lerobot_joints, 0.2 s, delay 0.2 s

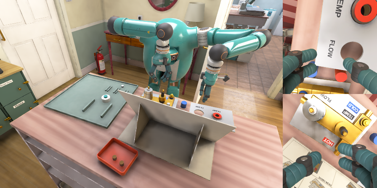R joints 121 37 -79 81 107 -92 -50, 490 9 1048, 0 0 -100, -52 86 0, 23, tips 0 -21 145, 12 19 147, -12 20 147. L joints 106 74 -81 103 -78 85 52, 487 245 980, 0 0 -100, 100 0 0, 36, tips 0 27 145, 12 -26 146, -12 -26 147. Torso joints 447. Base. Camera 1174 78 1460, -78 -19 -60, -24 97 1
{"right_j1.pos": 120.9, "right_j2.pos": 36.6, "right_j3.pos": -78.8, "right_j4.pos": 81.0, "right_j5.pos": 107.4, "right_j6.pos": -92.5, "right_j7.pos": -50.3, "right_grip.pos": 18, "right_thumb_x.pos": 0.0, "right_thumb_y.pos": -20.6, "right_thumb_z.pos": 145.3, "right_index_x.pos": 11.5, "right_index_y.pos": 19.2, "right_index_z.pos": 146.5, "right_middle_x.pos": -11.5, "right_middle_y.pos": 19.8, "right_middle_z.pos": 146.5, "left_j1.pos": 106.3, "left_j2.pos": 74.2, "left_j3.pos": -81.4, "left_j4.pos": 103.3, "left_j5.pos": -77.8, "left_j6.pos": 85.4, "left_j7.pos": 51.9, "left_grip.pos": 29, "left_thumb_x.pos": 0.0, "left_thumb_y.pos": 27.4, "left_thumb_z.pos": 145.3, "left_index_x.pos": 11.5, "left_index_y.pos": -26.1, "left_index_z.pos": 146.2, "left_middle_x.pos": -11.5, "left_middle_y.pos": -26.2, "left_middle_z.pos": 146.6, "t1.pos": 447.0, "forward.pos": 0.0, "left.pos": 0.0, "turn_left.pos": 0.0}

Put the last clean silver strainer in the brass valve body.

{"right_j1.pos": 123.2, "right_j2.pos": 50.7, "right_j3.pos": -74.9, "right_j4.pos": 93.9, "right_j5.pos": 112.8, "right_j6.pos": -97.5, "right_j7.pos": -42.4, "right_grip.pos": 19, "right_thumb_x.pos": 0.0, "right_thumb_y.pos": -20.9, "right_thumb_z.pos": 145.3, "right_index_x.pos": 11.5, "right_index_y.pos": 19.3, "right_index_z.pos": 146.5, "right_middle_x.pos": -11.5, "right_middle_y.pos": 20.2, "right_middle_z.pos": 146.5, "left_j1.pos": 106.3, "left_j2.pos": 74.1, "left_j3.pos": -81.4, "left_j4.pos": 103.4, "left_j5.pos": -77.8, "left_j6.pos": 85.4, "left_j7.pos": 51.9, "left_grip.pos": 29, "left_thumb_x.pos": 0.0, "left_thumb_y.pos": 26.9, "left_thumb_z.pos": 145.3, "left_index_x.pos": 11.5, "left_index_y.pos": -25.8, "left_index_z.pos": 146.1, "left_middle_x.pos": -11.5, "left_middle_y.pos": -25.7, "left_middle_z.pos": 146.6, "t1.pos": 446.9, "forward.pos": 0.0, "left.pos": 0.0, "turn_left.pos": 0.0}
